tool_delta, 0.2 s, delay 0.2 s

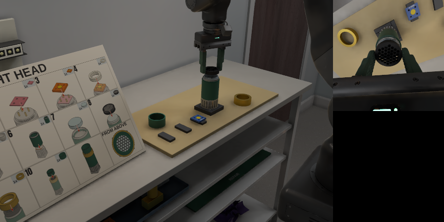R 147 396 1105, 0 100 0, -91 0 -42, 52. Base. Camera 560, 0 45 89, 100 0 0

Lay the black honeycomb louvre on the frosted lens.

R500500506500500500494 B500500500
